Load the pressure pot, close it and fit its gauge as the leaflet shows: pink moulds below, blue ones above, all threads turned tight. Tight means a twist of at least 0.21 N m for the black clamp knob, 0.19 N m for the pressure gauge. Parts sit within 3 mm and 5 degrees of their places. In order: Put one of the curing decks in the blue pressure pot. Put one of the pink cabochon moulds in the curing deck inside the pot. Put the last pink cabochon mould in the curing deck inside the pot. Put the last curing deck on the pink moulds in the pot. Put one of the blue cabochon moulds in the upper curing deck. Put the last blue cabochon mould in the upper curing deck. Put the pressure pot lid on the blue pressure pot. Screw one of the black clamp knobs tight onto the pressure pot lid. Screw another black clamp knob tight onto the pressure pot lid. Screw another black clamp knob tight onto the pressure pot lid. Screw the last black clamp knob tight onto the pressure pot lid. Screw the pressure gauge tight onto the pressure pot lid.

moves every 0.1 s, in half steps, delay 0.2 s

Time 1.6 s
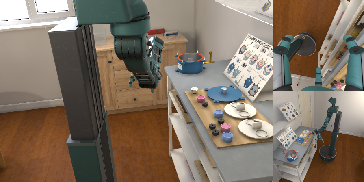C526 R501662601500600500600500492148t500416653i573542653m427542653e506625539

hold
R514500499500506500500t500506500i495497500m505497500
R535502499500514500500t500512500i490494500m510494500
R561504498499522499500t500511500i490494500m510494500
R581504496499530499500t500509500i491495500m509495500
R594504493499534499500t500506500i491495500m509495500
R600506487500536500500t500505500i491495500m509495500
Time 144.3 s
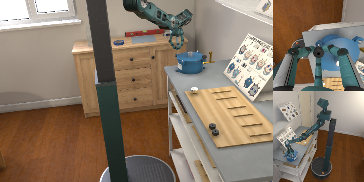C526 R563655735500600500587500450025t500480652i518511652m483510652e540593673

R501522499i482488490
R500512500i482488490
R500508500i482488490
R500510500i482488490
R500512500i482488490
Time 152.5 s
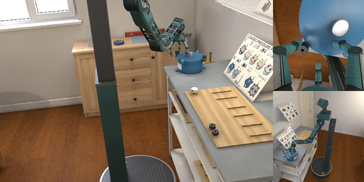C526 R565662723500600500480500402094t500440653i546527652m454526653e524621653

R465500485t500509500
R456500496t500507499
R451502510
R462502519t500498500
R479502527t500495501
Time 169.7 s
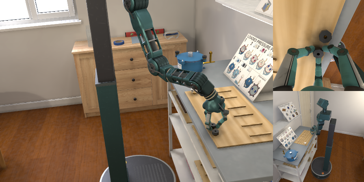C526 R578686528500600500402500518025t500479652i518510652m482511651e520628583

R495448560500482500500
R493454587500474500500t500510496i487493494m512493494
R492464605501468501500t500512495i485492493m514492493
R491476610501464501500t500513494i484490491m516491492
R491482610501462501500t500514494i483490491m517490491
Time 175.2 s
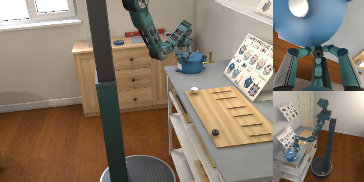C526 R568663697500600499497499400025t500479652i518510652m482511651e523628638

R500500503500524500500
R500500503500504500500
hold
Rt500510496i487492494m513492494
Rt500503499i495497498m505497498
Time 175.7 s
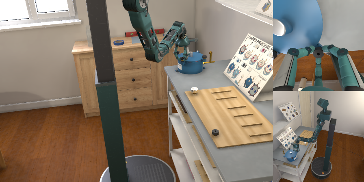C526 R568663697500600500451500413025t500480652i518510652m482511651e518630636

R500500500t500499500i501500500m499500500
R498502496t500499500
R494502492t500498500i501501500m499501500
R490500484499496501500t500498500i502501500m498501500
R489498477499492501500t500495499i505503500m495503500
R487498472499492501500t500490499i510506500m490506500
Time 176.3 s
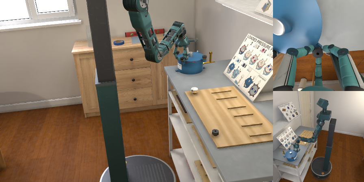C526 R567663696500600500452501412030t500475653i520511652m480511652e517631636

R484498470499492501500t500486498i514508500m486508500
R484496467499490501500t500484497i516509500m483510500
R488496468500490500500t500483497i517510500m483510501
R501498472t500487497i513507500
R514498472t500494499m493504500
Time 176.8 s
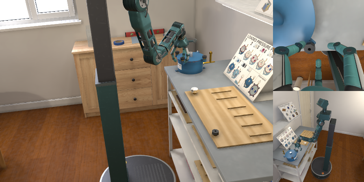C526 R564662690500600500458500409074t500447652i536521652m464521652e515632632

R512498471t500499500
R504500471t500504501
R493502472t500507501
R481500476t500510502
R468500485t500513502
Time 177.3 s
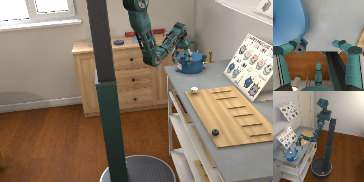C526 R566662683500600501459501409097t500435650i546526652m454526652e514633628

R457502497t500515502
R451502513t500513501
R449504527t500507500
R473500537t500501500
R495502536499496501500t500497500
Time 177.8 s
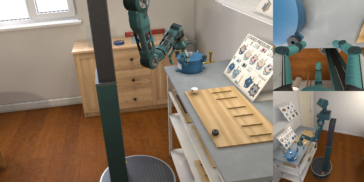C526 R559662681500600501458501409086t500453652i546526652m454527652e509635625

R516500527t500495500
R522500517t500494500
R529498510t500493500
R538498499t500492500
R546500487t500494500
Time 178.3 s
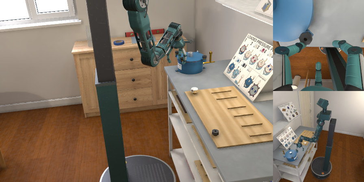C526 R558662688499600500461500408087t500451652i546526652m454527652e511634629

R547500474
R528502466t500504500
R505500464t500506501
R485498468t500508501
R476500476t500509500
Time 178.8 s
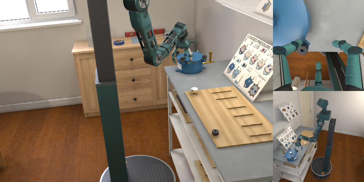C526 R567662685499600500460500408094t500440652i546526652m454527652e515633629

R467502489t500510500
R456502501t500508500
R453502514t500504500
R460502524t500498500
R478500531t500496500
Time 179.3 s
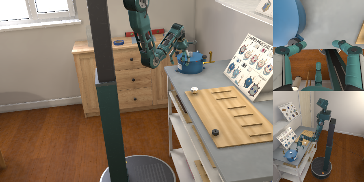C526 R561662680500600501458500409085t500453652i546526652m454527652e511634625

R498500530t500495500
R513500525t500496500
R522500520t500494500
R532500512t500493500
R540500500t500493500
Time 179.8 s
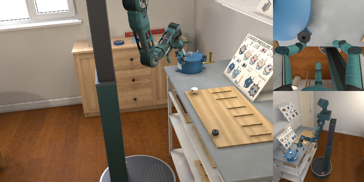C526 R558662687499600500460500408087t500452652i546526652m454527652e510634628

R544502486
R539502473
R522502466t500504501
R505500464t500506501
R487500467t500507501
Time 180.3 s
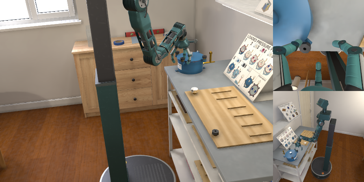C526 R566662686500600500461500408094t500440652i546526652m454527652e515633630

R477500474t500509500
R467502486t500510500
R457502500t500509500
R451502513t500505500
R458502524t500499500
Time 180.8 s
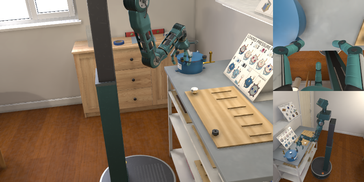C526 R564662680500600500458501409088t500449653i546526652m454527652e512634626

R478502531t500496500
R498502530t500495500
R513500525t500495500
R522500520t500494500
R530498511t500494500
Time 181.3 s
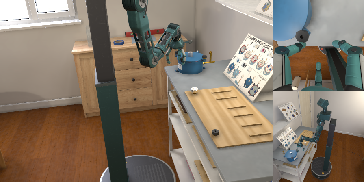C526 R557662687500600500460500408087t500451652i546526652m454527652e510634627

R538500499t500493500
R544500486t500496500
R541502475
R525500466t500504500
R503500463t500506500
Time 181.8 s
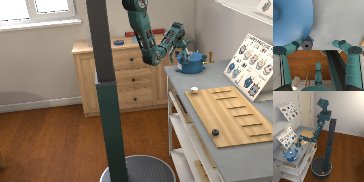C526 R564662688500600500461500408094t500440652i546526652m454527652e514633630

R487500467t500507500
R477500474t500509500
R467500486t500510500
R457502500t500509500
R451502513
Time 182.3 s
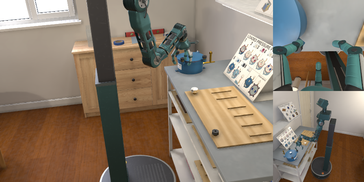C526 R565662681501600500458500409092t500444652i546526652m454527652e513634627

R458502524
R478500531t500496500
R498502530t500495500
R513502525t500495500
R517500523t500494500
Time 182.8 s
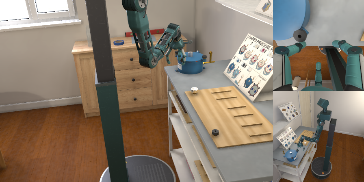C526 R557662685500600500460500408086t500452652i546526652m454527652e509634626

R514498515
R510500506t500494501
Rt500496501
hold
R504500498
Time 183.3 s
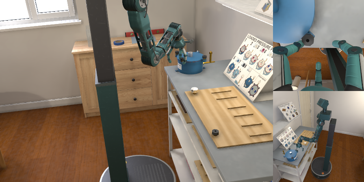C526 R559662689500600500460500408090t500446653i546526652m454527652e512633629

R518500497
R532500497
R539500486t500502499
R535500475
R522500466t500505499
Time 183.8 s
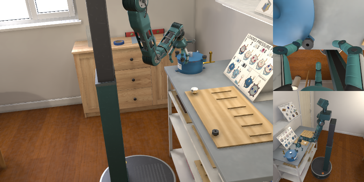C526 R563662689500600500460500408093t500442653i546526652m454527652e514633630

R503500463t500506500
R486500464t500506500
R475500470t500506500
R465500485t500507500
R459500501
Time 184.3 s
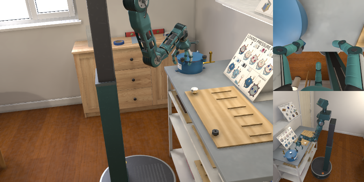C526 R566662681500600500459500409091t500444652i546526652m454527652e514633627

R457500515
R462500525t500498500
R479502530t500497500
R496502534t500496500
R511500533
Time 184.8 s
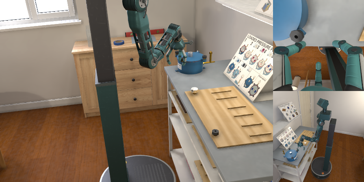C526 R556662683500600500460500408087t500450652i546526652m454527652e509635625

R522498533
R535502536t500497500
R542504540
R542504537
R533504529
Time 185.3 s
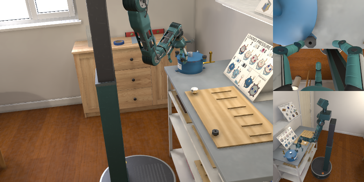C526 R561663692500600500460500408090t500447652i546526652m454527652e513633631

R518502516t500501500
hold
hold
hold
R499500501
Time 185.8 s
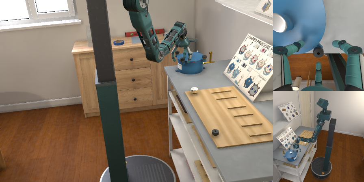C526 R567663697500600500460500408090t500447652i546526652m454527652e519630636

R500500503500482500500t500506500i495497500m505497500
R501500501500448500500t500511500i490494500m510494500
R501500499500424500500t500512500i490494500m510494500
R501500499500414500500t500512500i490494500m510494500
R500500500500412500500t500511500i490494500m510494500
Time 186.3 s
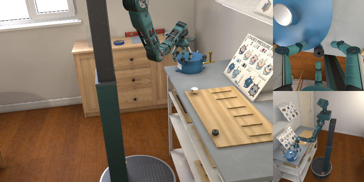C526 R567663697500600500482500402075t500455652i540523652m460523652e520630636

R501498501500412500500t500511500i490494500m510494500
R501500501500412500500t500511500i490494500m510494500
R500500500501412501500t500511500i489494500m510494500
R500500500501432501500t500511500i489494500m510494500
R500498500500466500500t500501500i497499499m502499499
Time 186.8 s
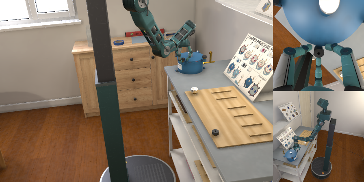C526 R567664697500600500557500418041t500472652i525515653m475515652e528625641

Rt500506498i491495496m509495496
Rt500512494i483490490m517490491
R500500500500520500500t500516492i479488488m520489489
R500498500500556500500t500511495i483490491m515491492
R500498500500584500500i484491492
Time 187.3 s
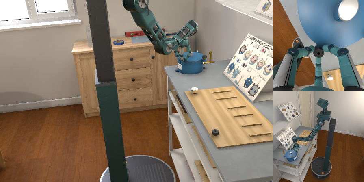C526 R567664697500600500574500432026t500480651i519511652m482511651e532622644

R500498500500592500500
R500498500500594500500t500511495
R500498500501594499500t500512495i483490491m516491492
R500498500501594499500
R500498500500592500500t500512494i482490490m517490491
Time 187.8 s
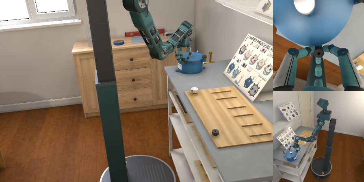C526 R567664697499600500508500400025t500480651i519511652m482510651e524628638

R500498500500572500500t500513494
R500498500500538500500i481489490
Rm518490490
Rt500515493i479488488m520489489
hold
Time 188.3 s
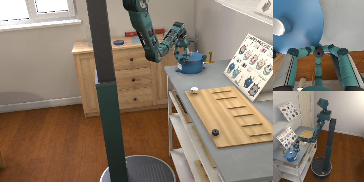C526 R567664697499600500452500412025t500480651i519511652m482510651e518630636

hold
hold
R499496499
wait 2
Rt500512495i484491492m515491492
Rt500504499i494497498m505497498
Rt500499500i501500500m499500500
Rt500499500
Rt500498499i501501499m499501499
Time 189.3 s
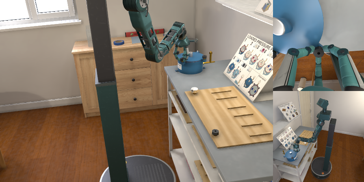C526 R567663697500600500452500412026t500479652i519511652m482511652e518630636

Rt500498499i502501499m498501499
Rt500494500i505503500m495503500
Rm495503501
Rt500495501m496503501
hold
R501500499500494500500m498501501
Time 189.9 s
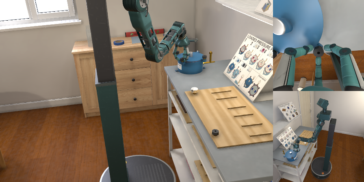C526 R567663697500600500452500412038t500473652i524514652m477513651e518630636

R501500499500464500500i501501500
R500500500500430500500
R500500500500410500500
R501500499500406500500
R503500500500406500500
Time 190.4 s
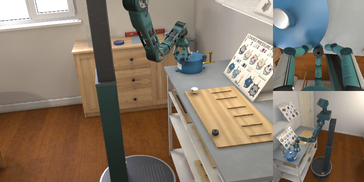C526 R567663697500600500475500403043t500470652i526515652m474515653e520630636

R501498501501406501500
R501498501501406501500
R500500500500412500500
R500500500500444500500
hold
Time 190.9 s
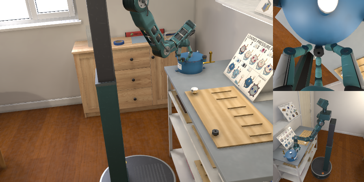C526 R567663697500600500556500417044t500470652i526515652m474515653e529625641

hold
hold
Rt500505500i496498500m505497500
Rt500511500i491495500m510494500
Rt500511500i490494500m510494500
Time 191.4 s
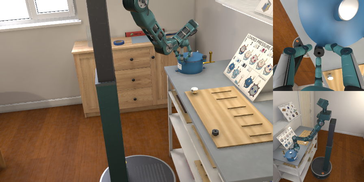C526 R567663697500600500574500433044t500470652i526515652m474515653e532622644

Rt500505500i495497500m505497499
Rt500503499i497498499m504498498
R500500500t500510495i488493493m512493493
Rt500517491i480488488m520488488
Rt500516492
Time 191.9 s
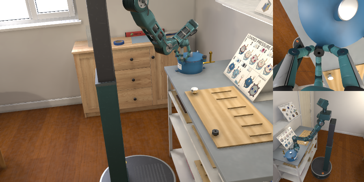C526 R567663697500600500574500433027t500479653i520512653m482510653e532622644

R500498500500520500500t500512494i485491492m515491492
R501498499501554499500t500512494i484490491m516491491
R501498499501582499500t500514493i481489490m518490490
R501498499500594500500t500517492i479488488m520488488
R501498499500596500500t500518491i478487487
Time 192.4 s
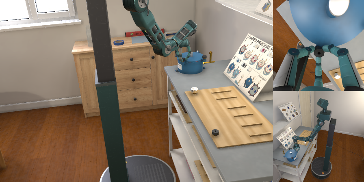C526 R567663697500600500556500417025t500480652i519511652m483510652e530624642

R501498499500596500500m521488488
R500498497500596500500
R497498497500596500500
R494498498500576500500i481489488m523486486
R499498501500542497500
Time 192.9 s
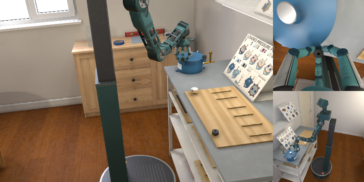C526 R568663697499600500476500403024t500480652i517510651m482511652e521629637

Ri482489489m519488488
hold
Ri479487488m519488488
Rt500509496i489493495m510494495
Rt500499500i499500500m501500500
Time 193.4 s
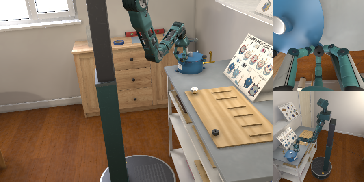C526 R567663697500600500453500412024t500480652i519511652m484509652e518630636

Rt500499500i501500500m499500500
Rt500498500m499501500
Rt500498500i501501500
Rt500497500i502501500m499501499
Rt500493500i506503500m493504499
Ri505503500m492505499
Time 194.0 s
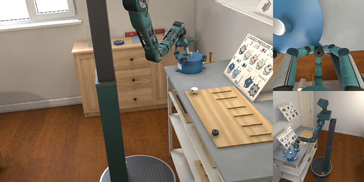C526 R567663697500600500452500412030t500477652i520512652m481511653e518630636

hold
Rm498501500
Rm500500501
hold
hold
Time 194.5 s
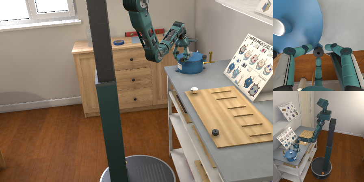C526 R567663697500600500452500412044t500470652i526515652m473515652e518630636

hold
hold
R499502499
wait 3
R500480500
R500460497
R502444483500502500500
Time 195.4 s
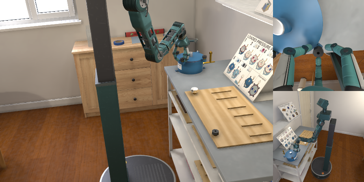C526 R567663697500600500452500412044t500470652i526515652m474515653e518630636

R503442460
R507454429500504500500
R508476400500506500500
R508496385499506501500
R508506385499506501500
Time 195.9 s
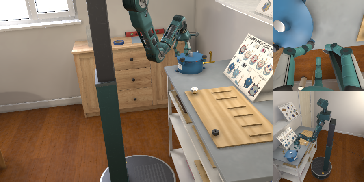C526 R568651687500600500450501413044t500470652i526515652m474515653e519630635

R509512388499508501500
R509514388499510501500
R510514389499510499500
R509514388499510499500
R507512389499510501500
